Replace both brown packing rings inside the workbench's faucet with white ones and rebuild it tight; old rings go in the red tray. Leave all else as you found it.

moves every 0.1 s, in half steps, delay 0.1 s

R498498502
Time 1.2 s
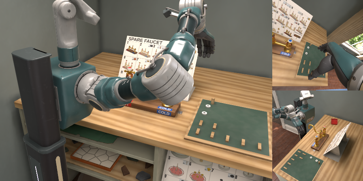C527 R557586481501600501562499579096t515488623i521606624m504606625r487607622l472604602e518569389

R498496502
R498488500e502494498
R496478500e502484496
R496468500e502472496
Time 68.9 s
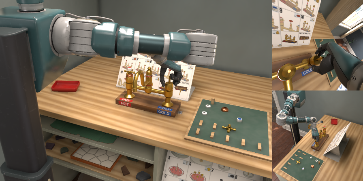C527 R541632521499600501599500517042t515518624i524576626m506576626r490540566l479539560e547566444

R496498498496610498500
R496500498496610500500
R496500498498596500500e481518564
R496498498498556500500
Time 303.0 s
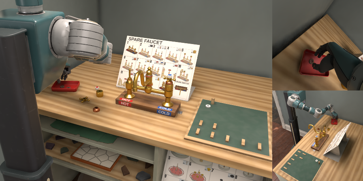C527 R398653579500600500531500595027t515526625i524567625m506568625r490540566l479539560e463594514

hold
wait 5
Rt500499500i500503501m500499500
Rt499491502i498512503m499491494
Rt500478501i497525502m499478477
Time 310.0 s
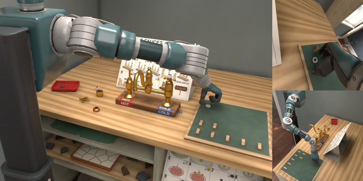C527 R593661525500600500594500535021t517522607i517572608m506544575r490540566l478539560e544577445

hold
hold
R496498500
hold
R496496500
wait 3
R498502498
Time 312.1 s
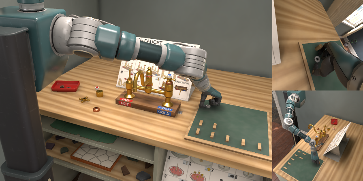C527 R594666525500600500594500535021t517522607i517571608m506544575r490540566l478539560e544579447

R498498498
R496496498
hold
R496498500
hold
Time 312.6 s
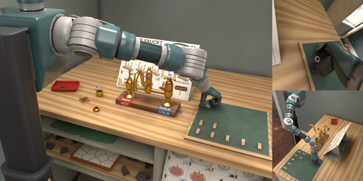C527 R594666525500600500594500535021t517522607i517571608m506544575r490540566l478539560e544579447

hold
Rt500501500i500499500
Rt501505500i501495500
R494498499
Ri500495500
Rt500502500i500495500
Ri500495500
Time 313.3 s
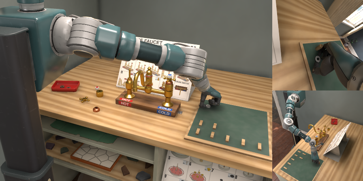C527 R593666525500600500593500535013t517527607i517566608m506544575r490540566l478539560e544579447

Rt500502500i501495500
Rt500503500i501495500
Rt500500499i500499499
R496500498t500502498i500497498m500500498r500501498l500500498
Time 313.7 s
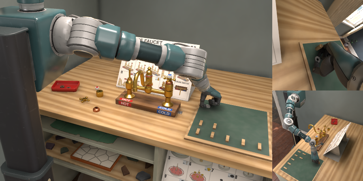C527 R593666525500600500594500535009t517528607i518562609m506544575r490540566l478539560e544579447

Rt500503498m500500497r500500497l501500497
Rt501504499i501496499m500500497r500500497
R498500498t500503499m500500497r500500497l501501498
Ri501495498m500500497r500500497l500500498
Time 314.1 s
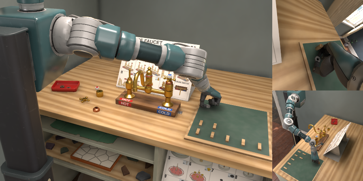C527 R593666525500600500594500535009t518529606i518562608m506544572r490540563l479539557e544579447

Rm500500497r500500497l500500498
R496502500
Rm500500497r500501498l500501498
hold
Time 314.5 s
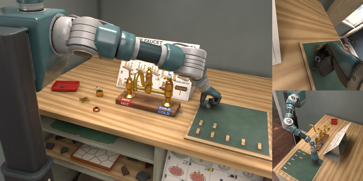C527 R593666525500600500594500535008t518530606i518562608m506544568r490540560l479540554e544579447

hold
R496492498m500501498r500501498l500501499
R496486498
R498480500
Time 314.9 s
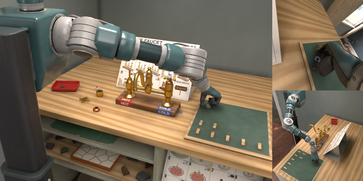C527 R593665525500600500594500535009t518530607i518562608m506545565r490541558l478541553e544579446

R498478500
R496476498
R496474498
R498466498
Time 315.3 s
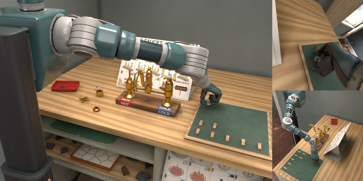C527 R593661525500600500594500535009t518530607i518562608m506545565r490542557l478542552e545577444

R496456500
R483440506
R464426514
R445422522
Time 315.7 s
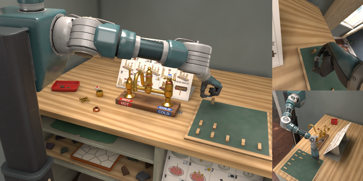C527 R591651526500600500594500535009t518530607i518562608m506545565r490542557l478542552e545574442

R430426531
R420434534
R414440533
R410444531e500490520
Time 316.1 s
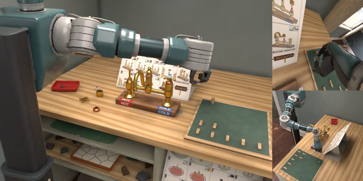C527 R574634534500600500594500535009t518530607i518562608m506545565r490542557l478542552e546570442

R409448529
R405452528
R403456524
R401458520
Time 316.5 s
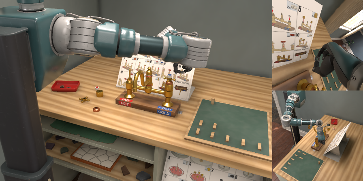C527 R554624540500600500594500535009t518530607i518562608m506545565r490542557l478542552e545569448

R400460516
R396462513500498500500e491500543
R394466509e489500547
R393472505e487504549
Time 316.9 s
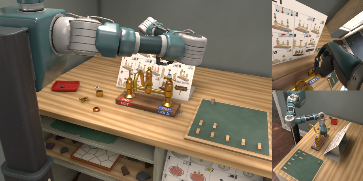C527 R533616543500600500593499536009t518530607i518562608m506545565r490542557l478542552e544570457

R393476501e482510552
R392480497e480508554
R392488493e476508558
R395502489e476496558
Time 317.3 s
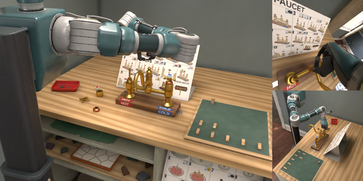C527 R510612542500600500593500536009t518530607i518562608m506545565r490542557l478542552e539571470

R403516488e478482554
R429528489e484478541
R461536492e490486523
R485532494
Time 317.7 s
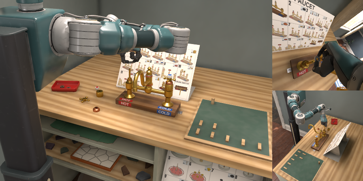C527 R495618540500600500593500536009t518530607i518562608m506545565r490542557l478542552e535568479

R494522497
R496512500
R496502500500498500500
hold
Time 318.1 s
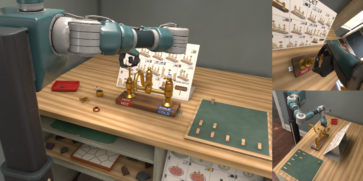C527 R495621540500600500593500536009t518530607i518562608m506545565r490542557l478542552e535569479

R498498498
hold
hold
R498500498
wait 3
R498500500
hold
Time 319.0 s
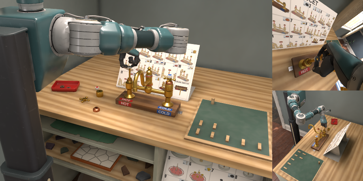C527 R495621540500600500593500537009t518530607i518562608m506545565r490542557l478542552e535569479

R498502502
R498504500
hold
R496504498
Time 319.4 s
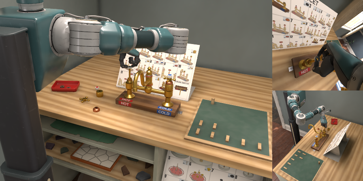C527 R495622541500600500593500537009t518530607i518562608m506545565r490542557l478542552e535570479

hold
R498504500
R498506500
R498508498
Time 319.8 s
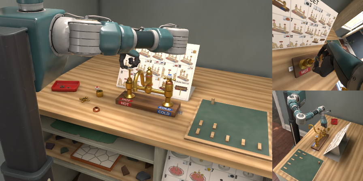C527 R495623541500600500593500537009t518530607i518562608m506545565r490542557l478542552e535570479

R496508498
R498508498
R498510498
R498510498
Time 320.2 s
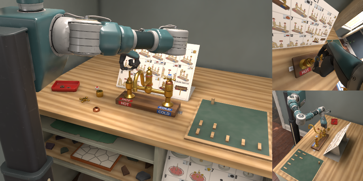C527 R495625541500600500593500537009t518530607i518562608m506545565r490542557l478542552e534571479

R496510500
R496510500
R496510498
R498508498
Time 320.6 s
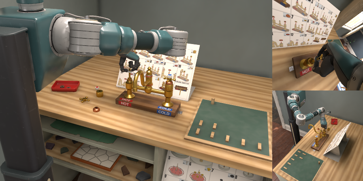C527 R495627541500600500593500537009t518530607i518562608m506545565r490542557l478542552e534572479

R498508498
R498510500
R496510500
R496510498
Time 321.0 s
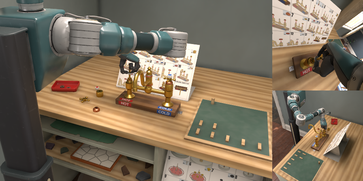C527 R495630541500600500593500537009t518530607i518562608m506545565r490542557l478542552e534573479

R496508498
R498510498
R498510498
R496510498
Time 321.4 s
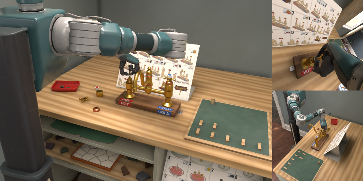C527 R495632541500600500593500537009t518530607i518562608m506545565r490542557l478542552e534574479

R496510500
R496510500
R498508498
R498504498
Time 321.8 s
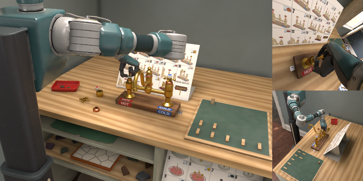C527 R495635541500600500593500537009t518530607i518562608m506545565r490542557l478542552e534576479

R498502498
R498502500
R496502500
hold
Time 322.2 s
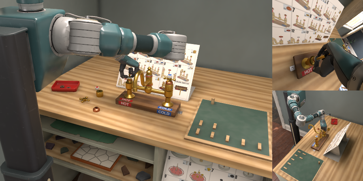C527 R495635541500600500593500537009t518530607i518563608m506545565r490542557l478542552e533576479

hold
R498500498
hold
hold
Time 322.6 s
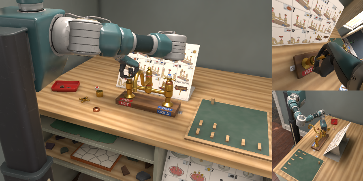C527 R495635541500600500593500537009t518530607i518563608m506545565r490542557l478542552e534576478

hold
Rt499501500i500497499
Rt500499500i500499500
Ri500501500
Rt500498500i500502500
Rt500497500i500503500
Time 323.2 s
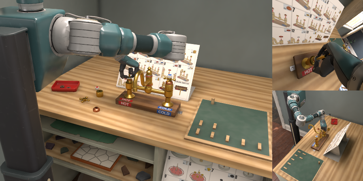C527 R495635540500600500593500537011t518528607i518564608m506545565r490542557l478542552e534576478

Rt500497501i500503500
Rt500497500i500504500
hold
hold
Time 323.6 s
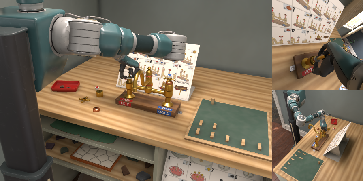C527 R495636540500600500593500537017t518525607i518568608m506545565r490542557l478542552e534576478

hold
R498492500e502490500
R498478500e504482500
R498462500
R496450498
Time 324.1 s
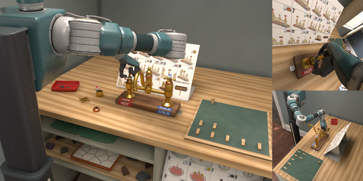C527 R495634541500600500593500537017t518524607i518568608m506545565r490542557l478542552e534574479

R496442498
R498438498m500499503r500500502l500499502e506472499
R498444500t499501500m500499505r500498503l500498503e506458503
R498456500i499500499m500500506r500499506l500499502e504452504
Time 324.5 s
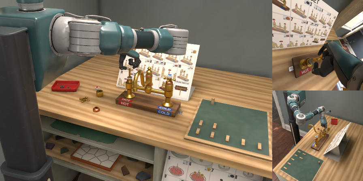C527 R495622541500600500593500537017t518524607i518568608m506544565r490542558l478541553e535569479

R498472498m500500506l501498503e502462502
Rr500500504l501499503
R498496498l501499503
Rm500500501r500500502
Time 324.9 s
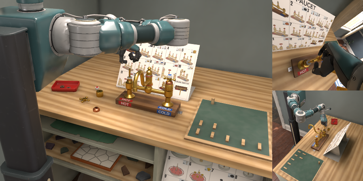C527 R495616540500600500593500537016t517525607i517568608m506544573r490540564l479539557e535562480

Rm500500501l500500502
Rt500499501i500501503m500500502l500500501
Rt501494508i500509511m499501512
Rt500481516i501522517m499509532
Rt500470515i504531513m499537546
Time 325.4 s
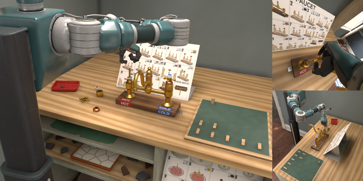C527 R495616541500600500593500537023t517522612i517575616m506543582r490540566l479539559e535562480

Rt498470507i506523505m501559536
Rt499482501i505512499m501545518
Rt498492499i503504499m501527502
Rt499497499m500511499
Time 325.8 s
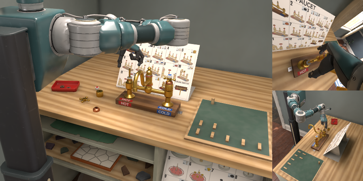C527 R495616541500600500593500537095t516489624i522601626m506598626r490540566l479539559e535562480

hold
Rm500503500
hold
hold
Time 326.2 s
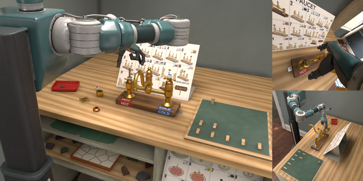C527 R495616541500600500593500537096t515488623i523605624m506606625r490540566l479539559e535562480

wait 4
R475506507t500509502i500497501m500496500e490490519
R450518515t500515502i500491501m500491500e471474547
R429534523t500517501i500489501m500488500e455482566
R421548528t500512500i500489500m500488500e445514569
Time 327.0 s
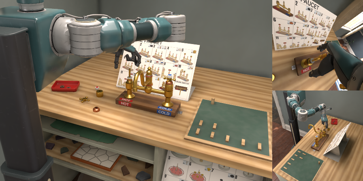C527 R486620544500600500593500537081t515501625i523596626m506598625r490540566l479539559e529559488

R419558528t500511499i500490499m500488500e439536566
R419564526t500508500i500490500m500488500e437540560
R421568524t500507500i501489500m500488500e432546555
R423568526t500506500i501500500m501500500e431544549
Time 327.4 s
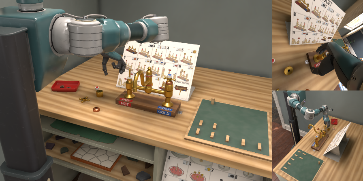C527 R470633550500600499593500537055t515513624i523583626m506582625r490540566l479539559e515567502

R425572524t500510500i500499500m500501500r500500497l500501498
R433574521t500501500i500496500m500497500r499500500l500500501
R452568515t500499500i500496500m500495500l500500501
R471556509t500496500i500499500m500499500r500500502
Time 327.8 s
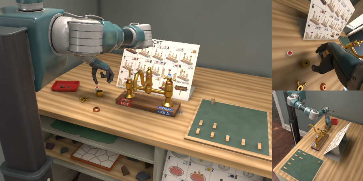C527 R456649555500600499593500537048t515517624i524580626m506580625r490540565l479539559e502577509

R486538503i500499500m500499500
R494524497m500499500
R498514498i500498500
R498508498
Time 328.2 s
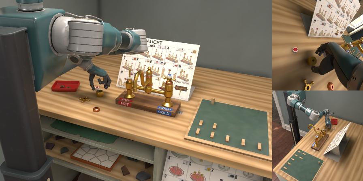C527 R455655555500600499593500537049t515515624i524579626m506579625r490540566l479539560e499581509

hold
R498500500
R498500500
Re498494504
hold
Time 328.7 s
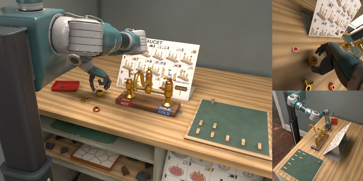C527 R455656555500600500593500537048t515515624i524578626m506579625r490540566l479539560e499581509

hold
hold
R496504500
R496508502
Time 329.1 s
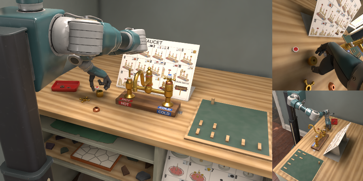C527 R455656555500600500593500537048t515515624i524578626m506579625r490540566l479539560e499581509

R496510500
R496510498
R498510498
R498510500
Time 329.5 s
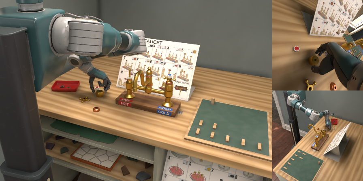C527 R454658556500600500593501537048t515515624i524578626m506579625r490540566l479539560e498582509

R498510500
R498510498
R498510498
R498510498
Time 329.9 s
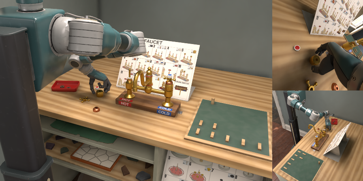C527 R454661556500600500593500537048t515515624i524578626m506579625r490540566l479539560e498583509

hold
R496502498
hold
hold
Rt500502500i500497500m500498500
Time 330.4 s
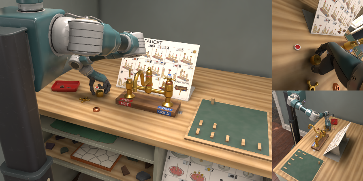C527 R454662556500600500593500537048t515516624i524578626m506578625r490540566l479539560e497584509

Rt500505500i500495500m500495500
Ri500495500m500495500
Rt500504500i500494500m500495500
Rt500504500i500494500m500495500
Ri500494500m500495500
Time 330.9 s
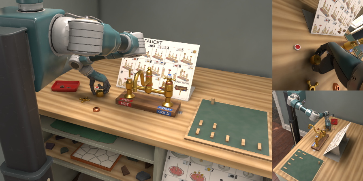C527 R454662556500600500593500537036t515521624i524571626m506572625r490540566l479539560e497584509

Rt500504500i500500499m500495500
Rt500499500i500501500m500495500
Rt500504499i499496499m500499499
Rt501510498i499492499m500496498r500500498l500501498
R498498500r500500497l501500497
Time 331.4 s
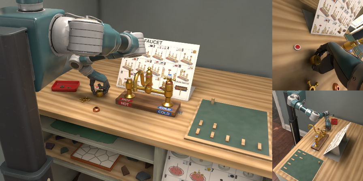C527 R454662556500600500593500537032t515522624i524569625m506569625r490540566l478539559e497584509

R498492500t501512498m500496499l501501497
R498484500t501513498i499493499m500495499r500500497l501501497
R498474498t501513497r500500497
R498464498i499492498m500494498r500500497l500500498
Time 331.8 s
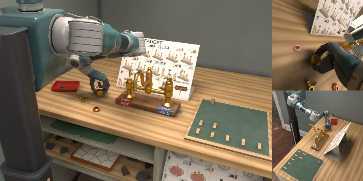C527 R454660556500600500593501537031t515523624i524569626m506569625r490540562l479540556e498583509

R498456500t501514497i499491498m500493498r500500497l500500498e508472505
R500450500t501515496i499490497m500492497l500500498
R513438493t501517496r500501497l500501498
R528426487l500501498
